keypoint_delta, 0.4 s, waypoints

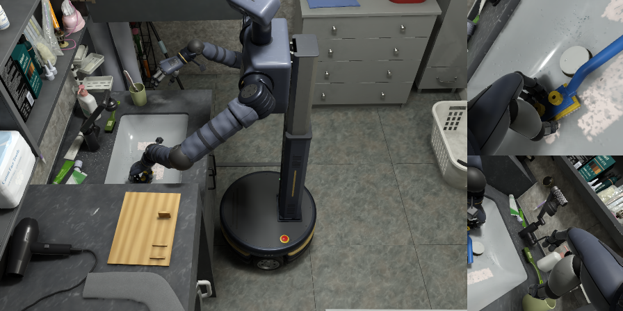R -363 1305 1519, -49 87 -8, -66 -43 -61, 72, tips 15 3 124, 24 90 125, 6 90 125, -10 40 66, -21 39 60. L -461 1603 1214, 9 99 -12, 97 -11 -21, 42, tips 15 -18 124, 21 -75 125, 4 -75 125, -13 -75 121, -28 -72 110. Base. Camera 2323, -3 77 64, 100 3 0

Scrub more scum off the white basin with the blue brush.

R499500500498498497504502502t500500500i500500500m500500500r500500500l500500500 L499504512484503507514499504t503464489i499519496m500508498r500506499l500500500 B500500500
